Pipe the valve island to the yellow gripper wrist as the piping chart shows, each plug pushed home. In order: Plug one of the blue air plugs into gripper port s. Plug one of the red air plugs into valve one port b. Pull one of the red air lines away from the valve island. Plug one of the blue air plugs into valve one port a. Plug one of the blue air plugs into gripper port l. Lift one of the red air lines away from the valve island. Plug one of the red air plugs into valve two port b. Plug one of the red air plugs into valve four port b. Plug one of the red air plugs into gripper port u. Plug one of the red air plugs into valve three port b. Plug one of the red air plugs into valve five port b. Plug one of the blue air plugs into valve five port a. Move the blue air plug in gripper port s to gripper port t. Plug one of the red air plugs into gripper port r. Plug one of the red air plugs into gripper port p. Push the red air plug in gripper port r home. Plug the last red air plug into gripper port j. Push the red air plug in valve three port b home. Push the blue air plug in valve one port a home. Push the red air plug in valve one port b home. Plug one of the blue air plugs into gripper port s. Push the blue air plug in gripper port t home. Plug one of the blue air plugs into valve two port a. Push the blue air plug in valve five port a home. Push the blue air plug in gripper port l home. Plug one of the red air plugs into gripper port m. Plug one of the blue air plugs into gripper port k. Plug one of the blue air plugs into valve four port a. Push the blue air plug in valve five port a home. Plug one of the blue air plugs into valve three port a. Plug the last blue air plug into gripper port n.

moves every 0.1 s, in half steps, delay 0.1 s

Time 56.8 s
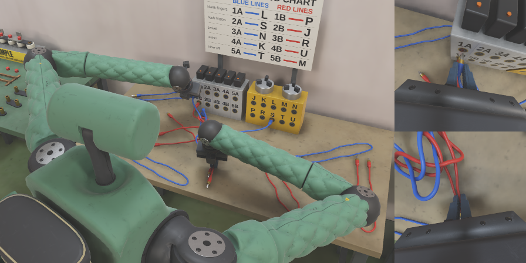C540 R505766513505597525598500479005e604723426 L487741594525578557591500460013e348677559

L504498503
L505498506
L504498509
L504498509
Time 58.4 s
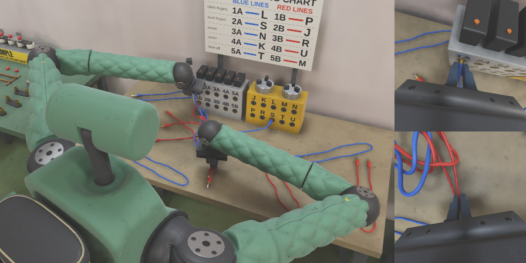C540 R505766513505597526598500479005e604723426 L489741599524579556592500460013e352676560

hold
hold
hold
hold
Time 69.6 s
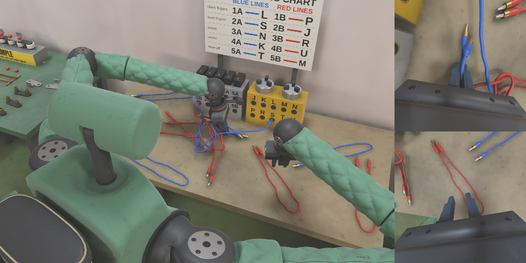C540 R566737482502593536600500494027e627702354 L519766559524597494477500403006e383683568

R624468439506492499500e490476374
R627466440506492499500e484476382
R617468443506492499500e481478398
R606472448504492500500
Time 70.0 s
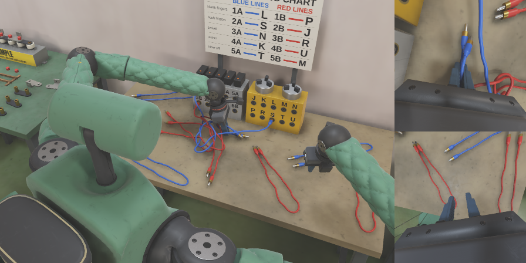C540 R595730468499591541600500500027e624696326 L519766559523597494477500403006e383683568

R579478461504494498500
R554482474502496499500
R522490490
R505494497
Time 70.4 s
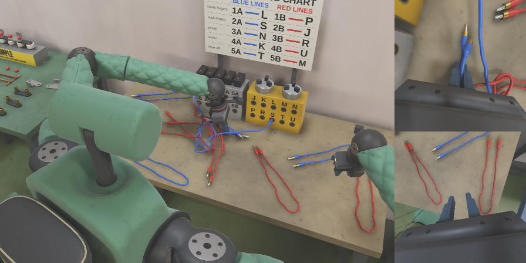C540 R605727463498591542600500503027e622694316 L519766559523597494477500403006e383683568

hold
hold
hold
hold
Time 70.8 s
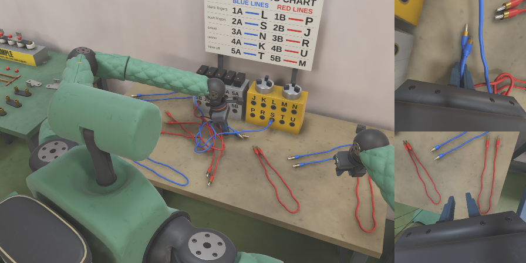C540 R605727463499591542600500503027e622694316 L520766559523597494477500403006e383683568

R496498500
R495498503
hold
R496496500
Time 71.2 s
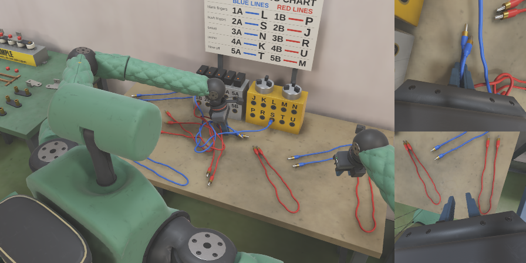C540 R605727464499591542600500503027e622694317 L520766559523597494477500403006e383683568

hold
hold
L497496499500500500514
L497494499500500500505
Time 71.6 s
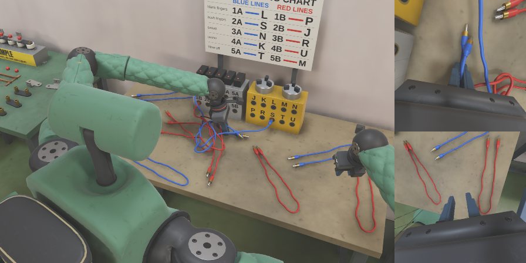C540 R605727464499591542600500503027e622694317 L520766559523597494477500403008e383683568

L497490499
L497484499
L497480499
L505482497502502504500
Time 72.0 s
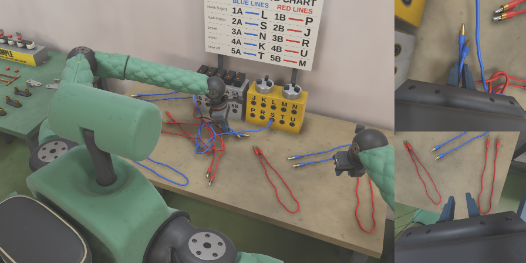C540 R605727464499591542600500503027e622694317 L520763559523597494477500403011e383682567

L513486494503506507507
L516490492502508510500
L514494491502506508500
L508496494
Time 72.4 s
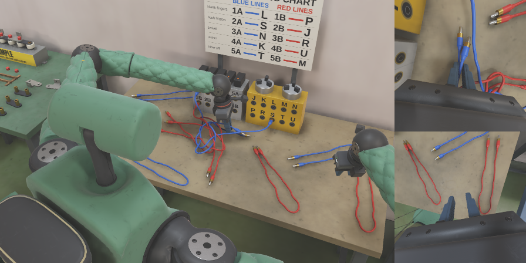C540 R605727464498591542600500503027e622694317 L523762557517598495472500404018e389680568

L501498497501502502500
hold
hold
hold
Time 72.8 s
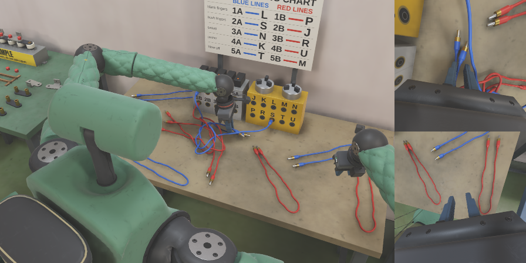C540 R604727464499591542600500503027e622694317 L523762557517598495472500404018e390680568

hold
hold
hold
L496498502
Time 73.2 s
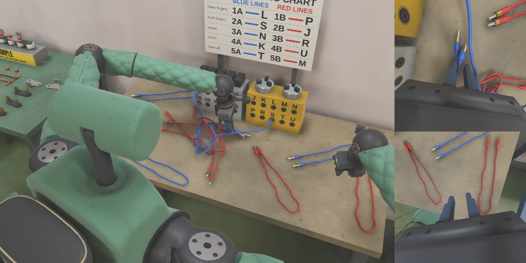C540 R605727464499591542600500503027e622694317 L524762557517598495472500404018e391680568

L495498503
hold
hold
hold
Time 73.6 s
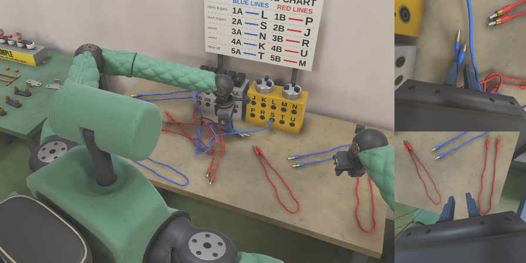C540 R605727464499591542600500503027e622694317 L523762558517598495472500404018e390680568

L511500495500508500504
L524500491501516502500
L531502490502520504500e554502501
L527502492501520502500e547498500
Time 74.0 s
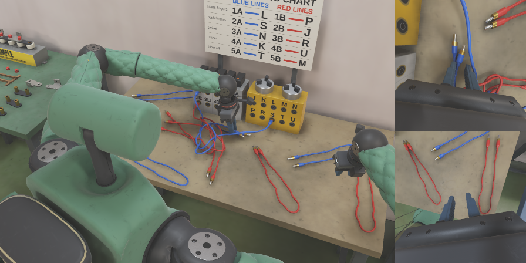C540 R605727464499591542600500503027e622694317 L527762556515599494463500407022e396680568

L516500492e533502500
L503498496500504500500e518510500
L497494499e513510500
L497496499502500499479e515504499
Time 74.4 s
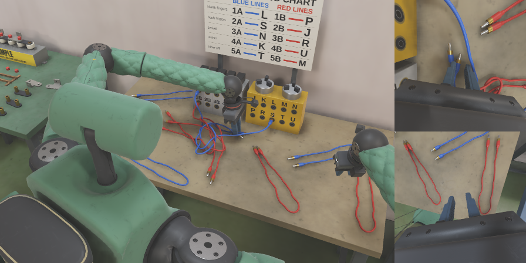C540 R604727464499591542600500503027e622693317 L530762556514599493458500409022e398680568

L497500499
L499498498500500500500
hold
hold
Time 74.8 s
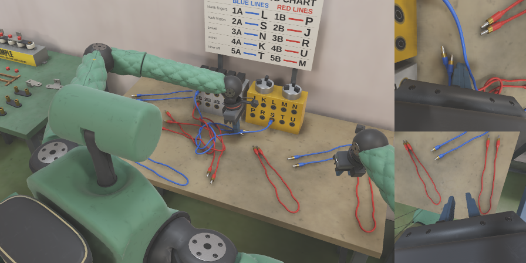C540 R605727464499591542600500503027e622694317 L530763556514599494458500409000e399679568

hold
hold
hold
hold
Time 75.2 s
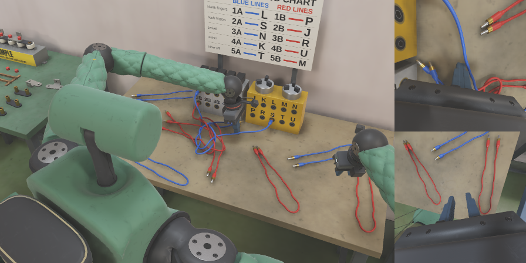C540 R605727464499591542600500503027e622694317 L530763556514599494458500409000e399680568

L498476501498488496530
L498454501496474491534
L498440505496460486500
L494442511498448486500
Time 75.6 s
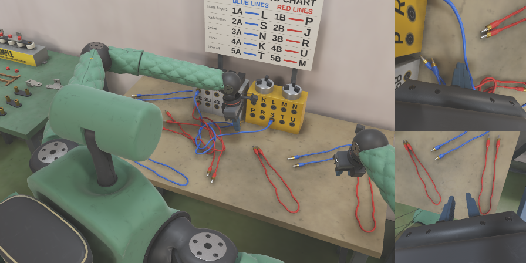C540 R605727464498591542600500503027e622694317 L530755556520598495474500403019e394678568

L489462519498440486500e469492499
L483482530499434485500e471494498
L479498534501434484500e471502498
L476502538502434486500e475506499
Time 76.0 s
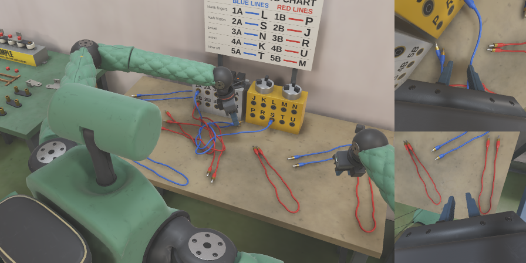C540 R604727464499591542600500503027e622694317 L528751562530595506519501402034e386676568

L474502539505434487500
L474502539506436489500
L477502531506444489500
L482500524505456491500
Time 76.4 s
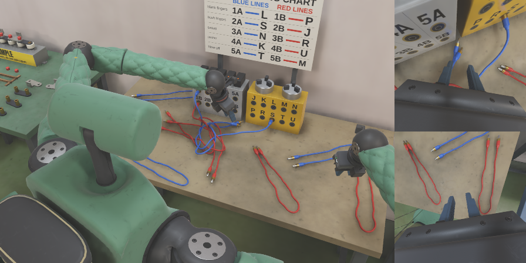C540 R605727464499591542600500503027e622694317 L523752569532592524560500420034e381677567

L489498514505474496500
L494498505502490499500
hold
hold
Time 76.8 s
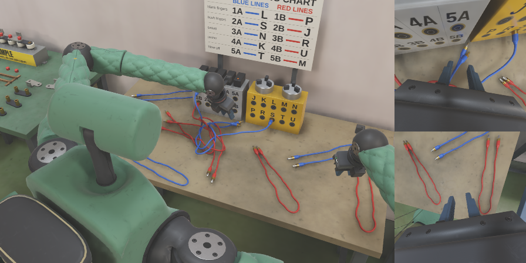C540 R605727464499591542600500503027e622694317 L522752571530591529569500428034e381678567

hold
L504504500495514504500
L513510500492528511500e530500503
L519514502490538516500e544496504
L519516502490538516500
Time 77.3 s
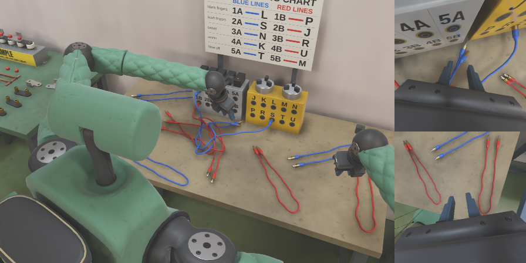C540 R604727464499591542600500503027e622694317 L524754571529593522559500419034e385677567

L515524504492528511500
L513530505495514504500
L506528504
L501522502
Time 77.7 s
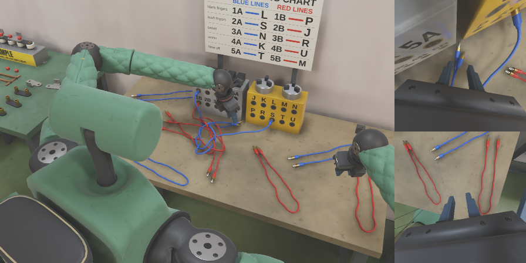C540 R605727464499591542600500503027e622694317 L527760572525596512544500410034e389680568

L498514501502500499500
L498514501
L500514500
L500514500
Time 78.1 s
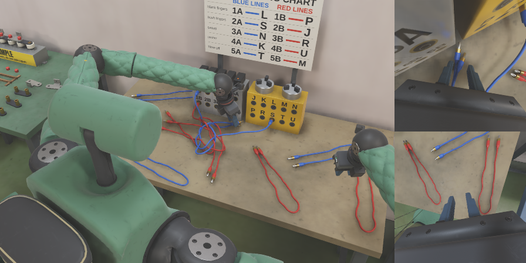C540 R605727464499591542600500503027e622694317 L528763573525596513544500410034e390681568

L499510498
L497504499500500500466
hold
hold
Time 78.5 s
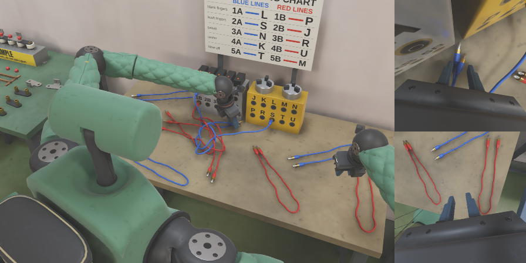C540 R605727464499591542600500503027e622694317 L528766573525596513544500410034e390682568

L497496499
hold
hold
hold
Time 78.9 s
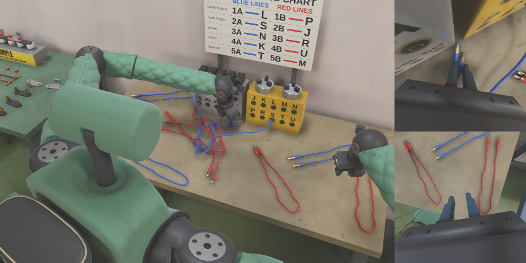C540 R605727464499591542600500503027e622694317 L528766573525596513544500410013e390682568

hold
L495472498e509488500
L496444495500498500500e506474499
L508424485502490495500e511472499
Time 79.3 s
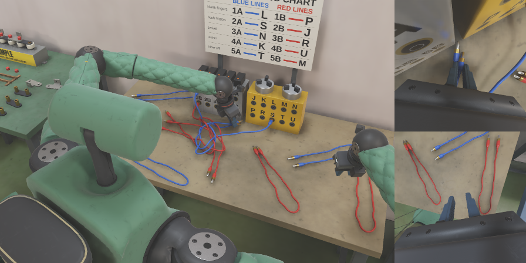C540 R605727464498591542600500503027e622693317 L528762573525596513544500410013e390679568

L526426470506478490500e524478500
L555430457512464483500e551478500
L576444445515452480500e581478499
L586450439518446478500
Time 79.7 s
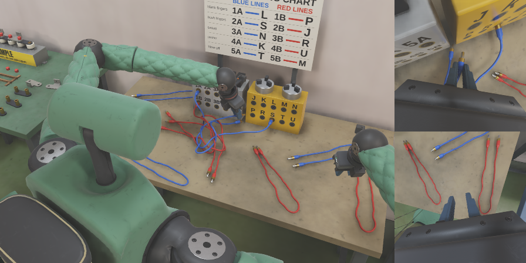C540 R604727464499591542600500503027e622694316 L536748566530592523560501420013e398673568

L586452439521444479500
L577454444523450483500e624486486
L565460456522456485500e623488480
L555478481516466488500e597494481
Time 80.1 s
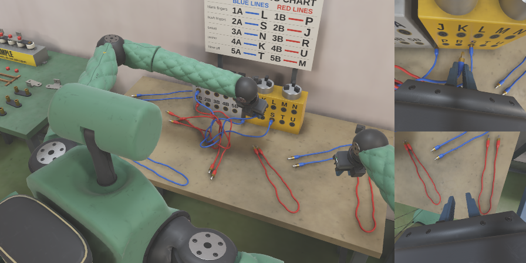C540 R605727464498591542600500503027e622694317 L554738554527582551587501451013e421669565

L545500507510478493500
L532516531
L522522538501496497500
L511516528
